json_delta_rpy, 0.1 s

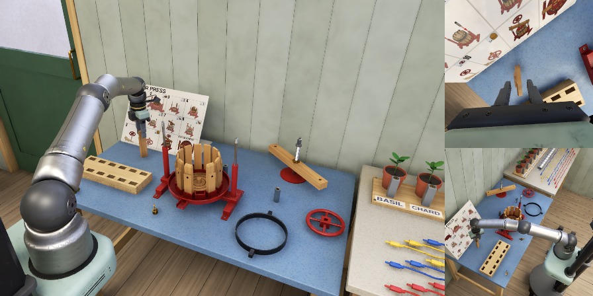R 712 242 126, 0 0 -100, -49 -87 0, 34. Base. Camera -348 -600 832, 79 33 -51, 40 -92 2

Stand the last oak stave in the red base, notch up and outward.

{"arm": {"position": {"x": -0.2, "y": 0.2, "z": -0.9}, "grip": 0.00}}
